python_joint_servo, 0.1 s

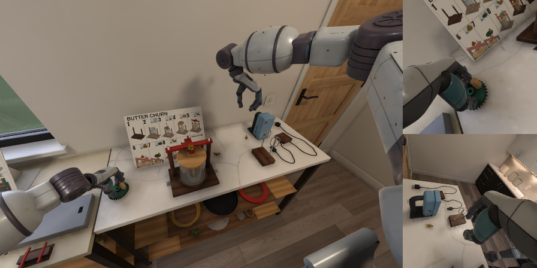R joints 124 45 -122 80 96 -112 159, 698 -449 318, 0 0 -100, -66 -75 0, 32, tips 21 32 153, 34 84 154, 9 84 154. L joints 60 62 -72 115 37 -53 50, 618 250 30, 0 0 -100, -97 23 0, 40, tips 21 -28 153, 34 -88 155, 9 -88 154. Torso joints 548. Base. Head -18 40. Camera 137 -26 678, 73 -24 -64, -31 -95 0
right.servo_j([2.170, 0.782, -2.135, 1.402, 1.675, -1.962, 2.781])
right.gripper.move(0.032)
right.move_thumb(0.021, 0.032, 0.153)
right.move_index(0.034, 0.084, 0.154)
right.move_middle(0.009, 0.084, 0.154)
left.servo_j([1.041, 1.085, -1.249, 2.008, 0.650, -0.930, 0.865])
left.gripper.move(0.040)
left.move_thumb(0.021, -0.028, 0.153)
left.move_index(0.034, -0.088, 0.155)
left.move_middle(0.009, -0.088, 0.154)
torso.move(0.548)
base.move(0.000, 0.000, 0.000)
head.move(-0.311, 0.691)

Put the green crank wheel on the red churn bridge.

right.servo_j([2.171, 0.782, -2.134, 1.402, 1.675, -1.962, 2.781])
right.move_middle(0.009, 0.085, 0.154)
left.servo_j([1.040, 1.085, -1.249, 2.008, 0.649, -0.930, 0.866])
left.gripper.move(0.033)
left.move_thumb(0.021, -0.033, 0.153)
left.move_index(0.034, -0.083, 0.155)
left.move_middle(0.009, -0.083, 0.154)
head.move(-0.309, 0.691)
